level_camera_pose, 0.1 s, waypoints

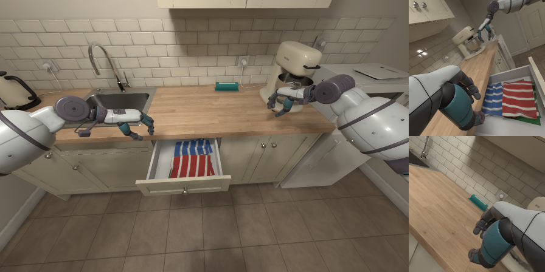R 364 403 595, -10 97 23, -33 -25 91, 37, tips 21 29 153, 30 87 154, 6 86 154. L -273 435 447, 22 97 14, -81 26 -53, 30, tips 21 -33 153, 30 -83 155, 6 -83 154. Base. Head -5 45. Camera 1448, 0 71 71, 100 0 0
R591601399490597523467475591037t500500500i500500500m500500500 L432609362522597514419526447030t500500500i500500500m500500500 B500500500 E500500

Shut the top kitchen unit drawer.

Rt500499500 L430607363521597515421526445030m500499500
